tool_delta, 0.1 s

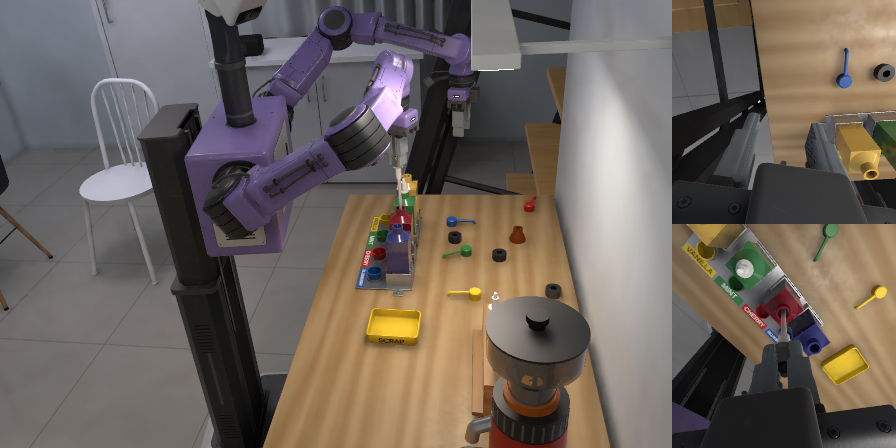R 83 620 1315, 1 100 0, 77 -1 -64, 12. L 277 672 1587, 0 100 0, -44 0 -90, 46. Base. Camera 905, -5 51 86, 100 10 0

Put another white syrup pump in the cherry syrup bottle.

R500500560500500500496 L501500500 B500500500
